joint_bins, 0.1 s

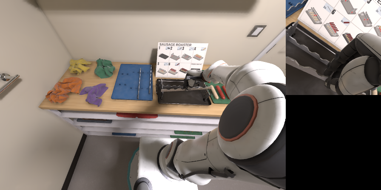R joints 26 -8 129 26 34 -61, 516 -137 981, 0 1 -100, 100 0 0, 0, tips 21 54 176, 34 73 178, 9 75 178, -14 60 80, -31 59 72. Torso joints 477. Base. Head 3 53. Camera 15 160 1535, 60 3 -80, 5 -100 0

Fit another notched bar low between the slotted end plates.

127 127 128 123 127 137 0 128 128 128 128 128 128 128 128 128 128 128 128 128 128 128 128 128 128 128 128 128
